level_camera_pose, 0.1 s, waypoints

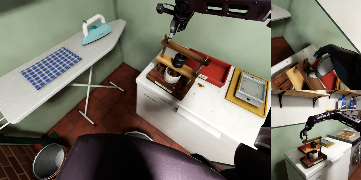R 170 283 452, 0 100 0, 35 0 94, 49, tips 18 6 104, 20 68 105, 5 67 105, -8 34 56, -18 33 50. Base. Head 15 60. Camera 552, 0 87 49, 100 0 0
R543571363500600500535500594049t500500500i500500500m500500500r500500500l500500500 B500500500 E500500

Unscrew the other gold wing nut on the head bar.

R540571361500600500535500594045t493504500i500499500m500499500l500500499
